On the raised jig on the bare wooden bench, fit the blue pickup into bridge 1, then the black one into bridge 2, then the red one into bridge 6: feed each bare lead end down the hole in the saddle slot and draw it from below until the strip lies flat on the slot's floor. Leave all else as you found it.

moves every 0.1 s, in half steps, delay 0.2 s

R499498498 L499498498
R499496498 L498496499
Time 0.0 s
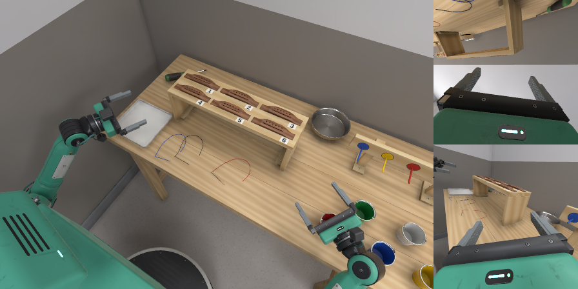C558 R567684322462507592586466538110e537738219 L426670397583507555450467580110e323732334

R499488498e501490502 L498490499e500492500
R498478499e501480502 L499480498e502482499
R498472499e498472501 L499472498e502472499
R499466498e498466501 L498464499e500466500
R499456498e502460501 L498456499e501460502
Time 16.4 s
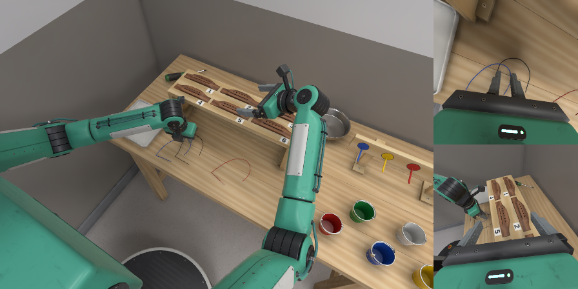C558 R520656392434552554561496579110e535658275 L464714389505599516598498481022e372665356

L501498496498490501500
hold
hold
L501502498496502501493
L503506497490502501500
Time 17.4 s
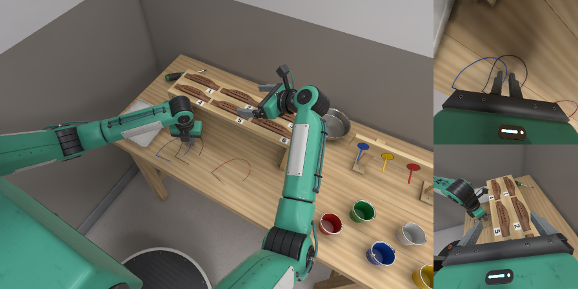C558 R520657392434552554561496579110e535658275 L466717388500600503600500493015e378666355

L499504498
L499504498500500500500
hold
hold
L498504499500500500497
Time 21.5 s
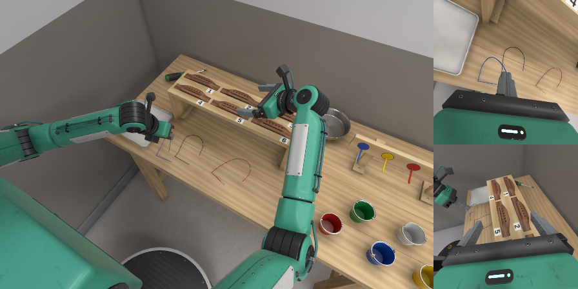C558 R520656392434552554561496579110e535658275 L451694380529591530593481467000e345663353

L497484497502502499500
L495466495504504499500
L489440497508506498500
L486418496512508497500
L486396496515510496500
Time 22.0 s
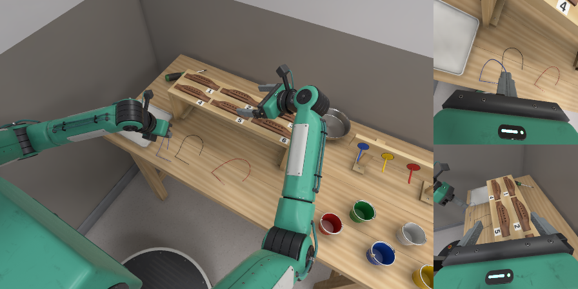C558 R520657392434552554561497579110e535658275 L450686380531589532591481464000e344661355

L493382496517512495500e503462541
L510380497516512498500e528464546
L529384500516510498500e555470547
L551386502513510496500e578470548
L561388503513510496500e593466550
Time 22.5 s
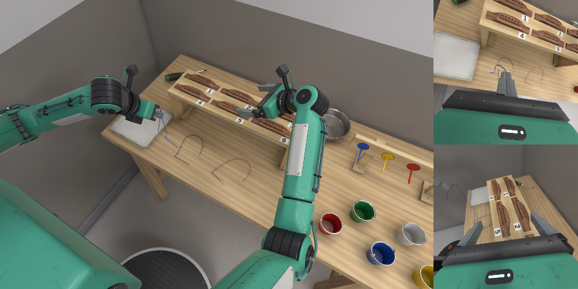C558 R519656392434552554561496579110e535658275 L451655379538582542586484452000e348652365

L566390506513510496500e597458547
L564394507513508496500e593452542
L559406510513508496500
L554422514512510497500
L543446521508508500500
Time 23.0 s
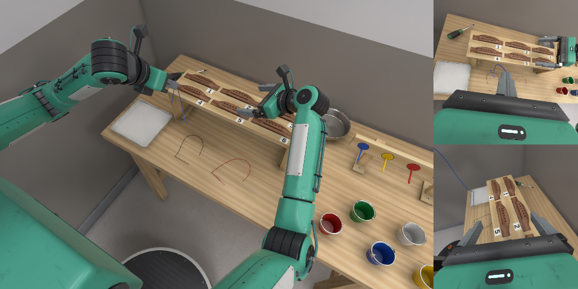C558 R520657392434552554561497579110e535658275 L469626382545575548581488443000e373640377

L534468530509506502500
L529482535509508502500
L527490538507508502500
L526492538505506503500
L525494537507506502500
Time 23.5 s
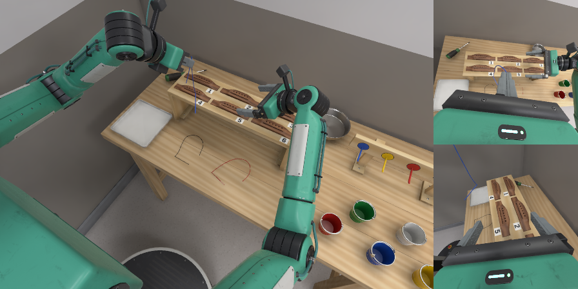C558 R520656392434552554561496579110e535658275 L479618389547573550577493436000e380634380

L524496535509506502500
L522502533508506500500
L516516529510506497500
L511534524512504492500
L503554518515502487500
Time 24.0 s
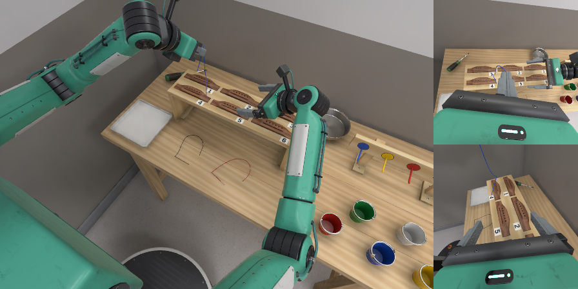C558 R520656392434552554561496579110e535658275 L486619401550569552573499431000e382631381

L498566513518500484500e447550476
L493572512520500482500e444552470
L491570513520500482500e445552466
L487564520516500485500e449544469
L482554532513500488500
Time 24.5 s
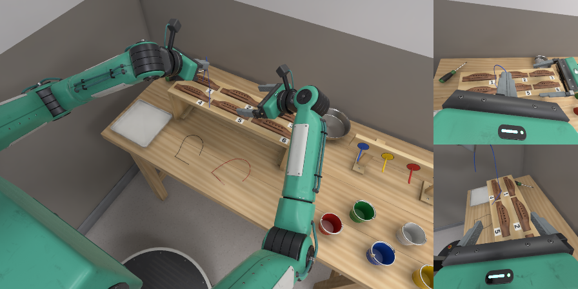C558 R520656391434552554561496579110e535658275 L486637406559552562572500431000e368645374

L477544544509500489500
L474534553506500492500
L473528558505500495500
L471526558505500496500
L471526558507500496500
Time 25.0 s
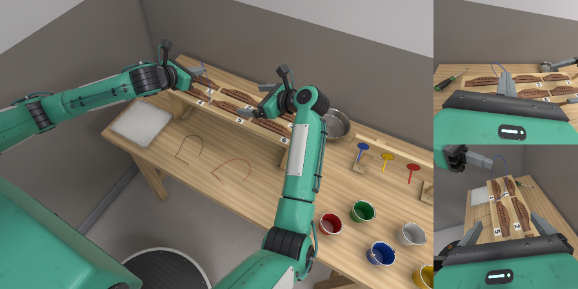C558 R520656392434552554561496579110e535658275 L480649419563541566572500431000e356649370

L472526556507500494500e477496498
L474524549505500495500
L479518541503500497500
L485512529
L492506517501500498500
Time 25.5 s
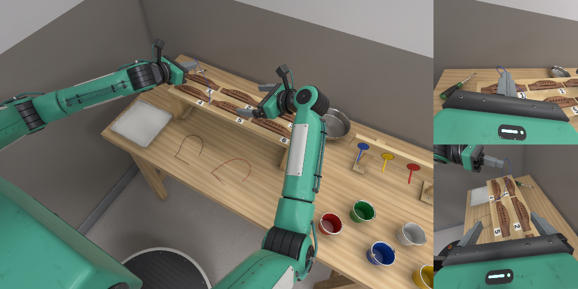C558 R519656392434552554561496579110e535658275 L473657434565535567572500431000e350649369

L495502505
hold
hold
hold
hold
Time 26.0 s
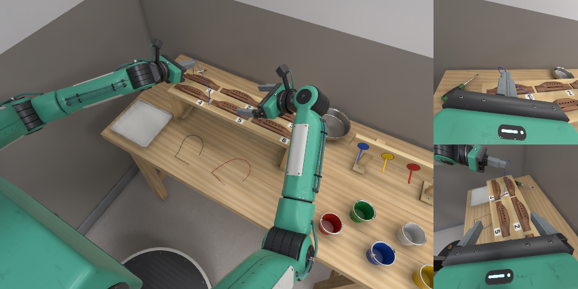C558 R519656392434552554561496579110e535658275 L472658437565534568572500431000e349649368

hold
hold
hold
hold
hold
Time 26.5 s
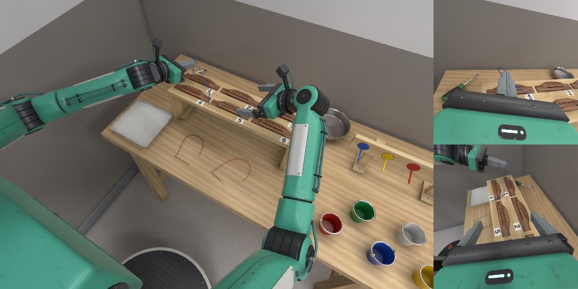C558 R520656392434552554561496579110e535658275 L472658437565534568572500431000e349649368

hold
hold
hold
hold
hold
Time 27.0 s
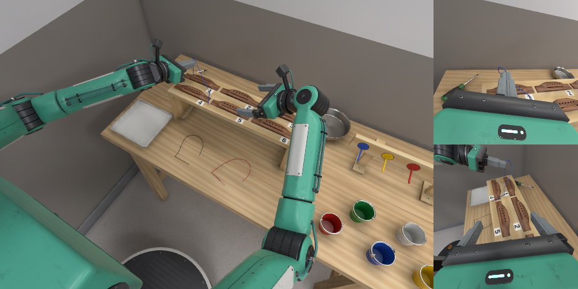C558 R520656392434552554561496579110e535658275 L472658437565534568572500431000e349649368

hold
hold
hold
hold
hold
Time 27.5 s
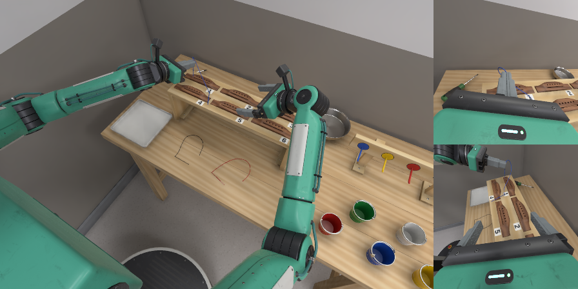C558 R520656392434552554561496579110e535658275 L472658437565534568572500431000e349649368

hold
hold
hold
hold
hold
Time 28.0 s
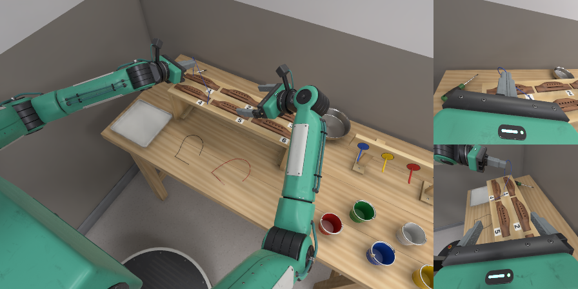C558 R520656392434552554561496579110e535658275 L472658437565534568572500431000e349649368

hold
hold
hold
hold
hold
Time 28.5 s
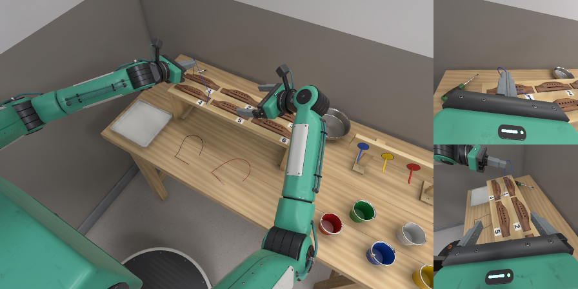C558 R520656392434552554561496579110e535658275 L472658437565534568572500431000e349649368

hold
hold
hold
hold
hold
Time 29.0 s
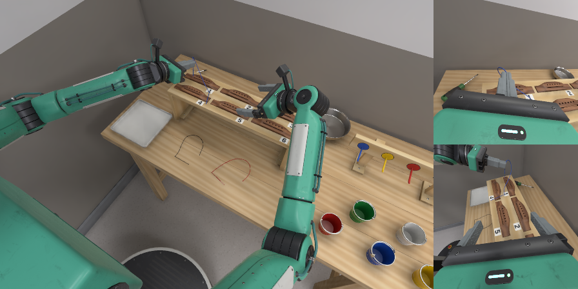C558 R520656392434552554561496579110e535658275 L472658437565534568572500431000e349649368

hold
hold
hold
hold
hold
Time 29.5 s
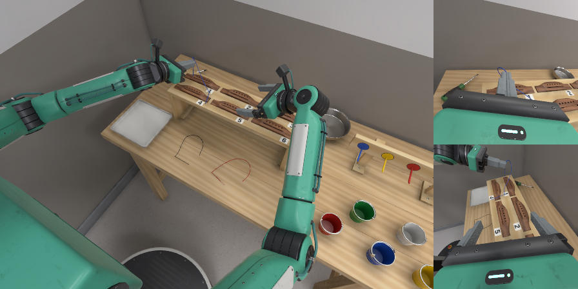C558 R520656392434552554561496579110e535658275 L472658437565534568572500431000e349649368

hold
hold
hold
hold
hold
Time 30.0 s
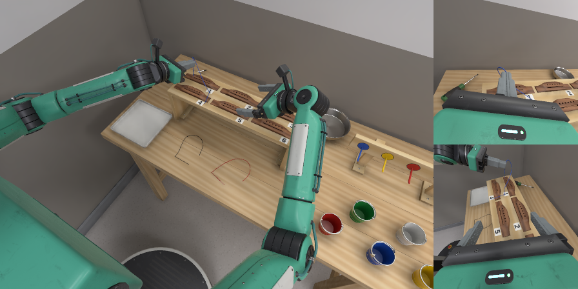C558 R520656392434552554561496579110e535658275 L472658437565534568572500431000e349649368

hold
hold
hold
hold
hold
